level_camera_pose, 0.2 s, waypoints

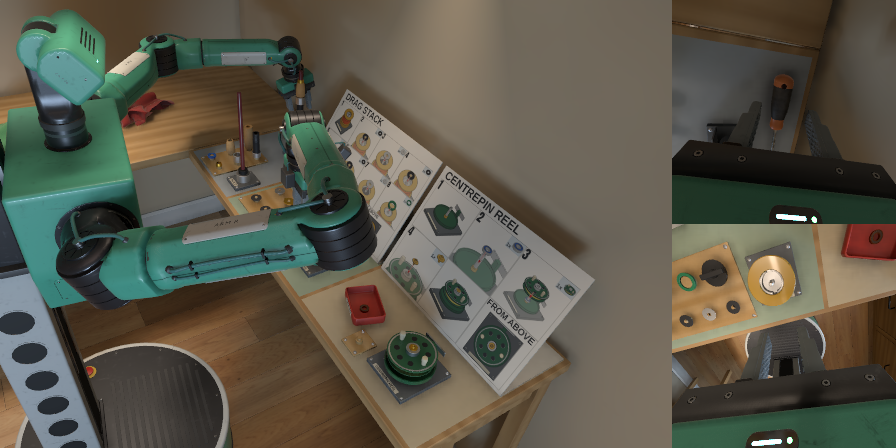R -30 763 985, 0 100 1, 43 1 -90, 32. L -63 845 1623, 17 97 17, 84 -24 49, 53. Base. Camera 949, 4 63 77, 100 -6 0
R493691496500600501543501410032 L484711656517597517584476549053 B500500500

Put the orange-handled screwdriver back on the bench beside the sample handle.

L475702656517597517584477549070
